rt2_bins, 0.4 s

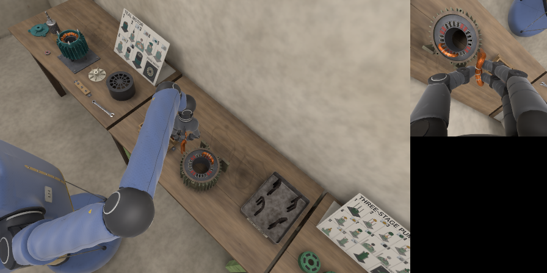R 769 -73 296, 0 0 -100, -80 60 0, 9, tips 0 -17 176, 15 15 178, -15 15 178. Base. Camera 516 -570 1360, 28 38 -88, 88 -46 8

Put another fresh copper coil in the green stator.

0 154 65 132 128 127 66 255 128 128 128 128 128 128 128 128 128 128 128 128
